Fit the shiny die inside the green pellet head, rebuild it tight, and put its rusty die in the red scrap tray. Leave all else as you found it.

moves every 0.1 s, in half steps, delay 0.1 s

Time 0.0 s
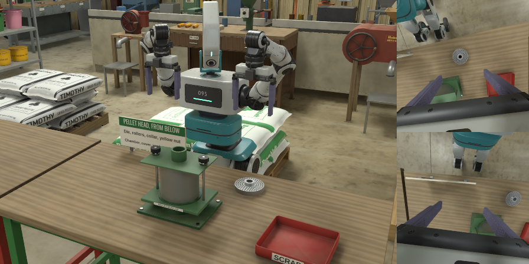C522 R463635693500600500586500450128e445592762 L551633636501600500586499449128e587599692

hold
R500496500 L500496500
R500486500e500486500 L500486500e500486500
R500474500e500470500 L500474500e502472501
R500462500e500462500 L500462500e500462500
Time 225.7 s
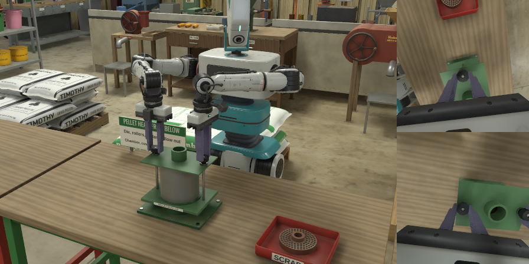C522 R460664618500600500582500442034e442601691 L505662597500600500437500422034e577599617

R503500503500612500500e501488502 L502502499499616502500e503506497
R503500503500612500500 L502502499499616502500
R504500501500612500500 L502502499499614502500
R504500501500612500500e502490501 L502502499499614502500e502506499
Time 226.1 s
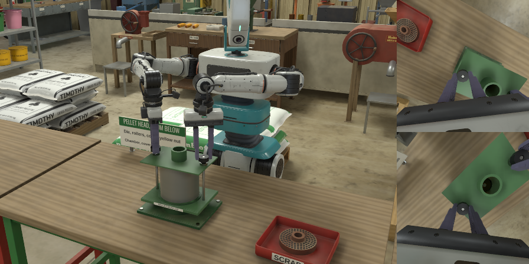C522 R460664618500600500510500400034e443600691 L505662597500600500400500499034e577601616

R504500501500612500500 L502502499499614502500
R504500501500612500500 L501502498499614502500
R502500501500606500500e504488501 L501502498499606502500e503506497
R502500501500566500500 L501502498501566502500
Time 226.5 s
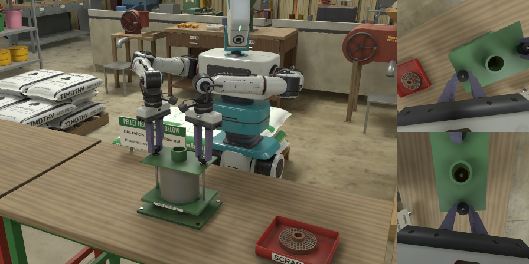C522 R460664619500600500431500427034e443598692 L505662597501600500435501576034e577603616

R502500499500522500500
hold
L501502498501500502500
hold
R502500499500500500518 L501502498502500501518
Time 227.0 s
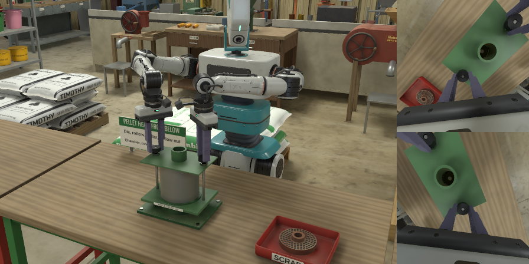C522 R460664619500600500413500451034e443597692 L505662597500600500460501592034e577603616

hold
hold
L501502498499498502500
hold
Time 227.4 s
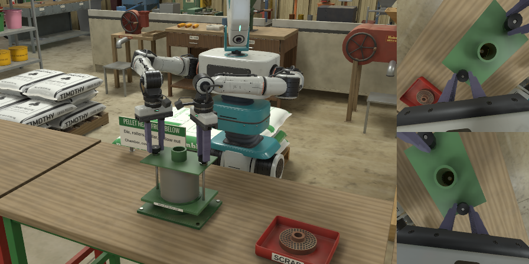C522 R461664619500600500413500451046e443597692 L505662596500600500460501592040e577603616

hold
R498498501500492500500 L499500502502492501500
R498498501500452500500 L499500502502452501500
R500500500500410500500 L500500500500410500500e498490501
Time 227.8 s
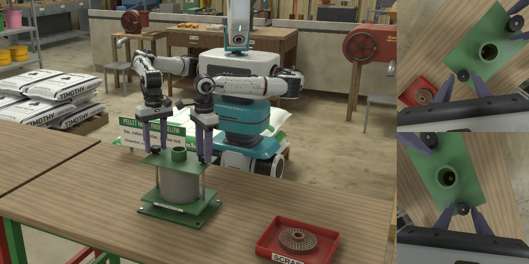C522 R461664618500600500417500444052e443597692 L505662596500600500453500588052e577603616

R500502500500392500500 L500500500501392498500
R500500500500388500500 L499498502500388500500
R500500500500388500500e500504500 L500500500500388500500e502492501
R500500500500388500500 L501500498500388500500
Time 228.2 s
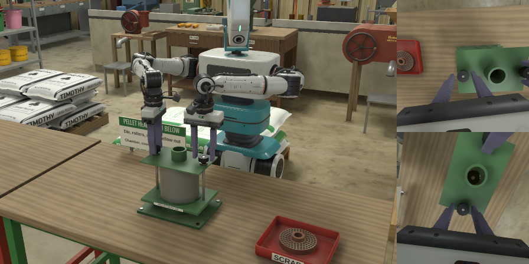C522 R461664619500600500484500401052e443600691 L505662597500600500403500526052e577602616

R500500500500388500500 L500498500500388500500
R499502502502388501500e501506498 L499500502500388500500e499490502
R498500499499388502500 L500500500502388501500
R500500500500388500500 L500500500502388501500
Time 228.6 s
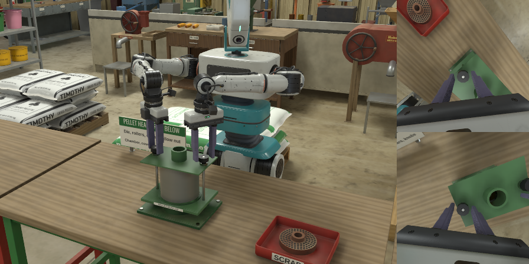C522 R461664619500600500564500423052e442601691 L505662596500600499417499444052e578600616

R500500500502388501500e501506498 L500500500501388498500e497490503
R500500500500388500500 L500500500501388498500
R500500500500388500500 L500498500500388500500e499488504
R500500500500388500500e500504500 L500500500500388500500
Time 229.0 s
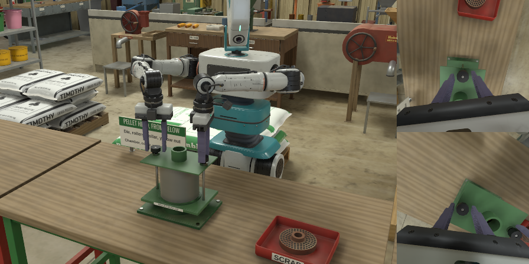C522 R461664619500600500600500498052e442602691 L505662596500600500488500401052e577598617

R501500498499388502500 L500500500502388501500
R500500500499388502500 L500500500502388501500
R500502500502388501500e500502500 L500500500500388500500e496488505
R500500500500388500500 L498500499500388500500
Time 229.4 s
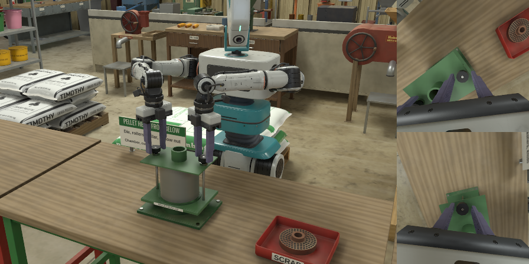C522 R461664619500600500567500574052e442604691 L505662596500600500567500426052e577596617

R500498500500388500500 L499500502502388501500e497488503
R500500500500388500500 L500500500502388501500
R500500500500388500500 L500498500500388500500e496484505
R500500500500396500460 L500500500501396498460
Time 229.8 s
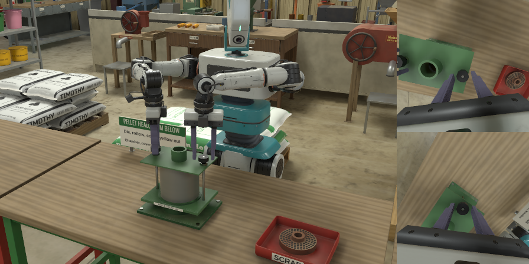C522 R461664618500600500488500599052e442605691 L505662596500600500600500502052e577594618

R500500500500436500460 L500500500500436500460
R500502500500478500460 L500500500500478500460
R500500500
R500500500500500500460 L500500500500500500464
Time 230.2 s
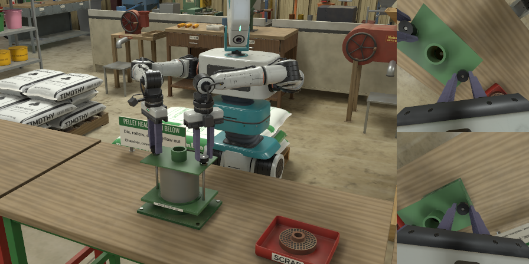C522 R461664619500600500450500587035e442606691 L505662596500600500591500541034e576592619

hold
R500500500500508500500 L500500500500508500500
R500500500500548500500e499492504 L500500500500548500500
R500500500500590500500 L500500500500590500500
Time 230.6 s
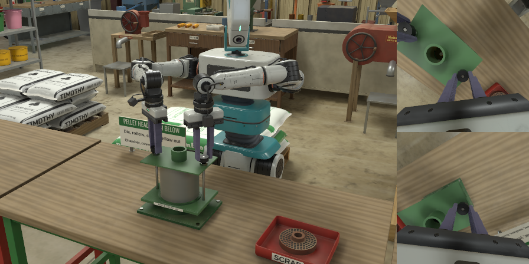C522 R461664619500600500452500588034e442606691 L505662596500600500592500539034e576592619

R500500500500608500500 L502500501500610500500e503510497
R500500500500612500500e501490502 L502500501500612500500
R499500502500612500500 L502500501500612500500
R499500502500612500500 L502500501500612500500e503508497
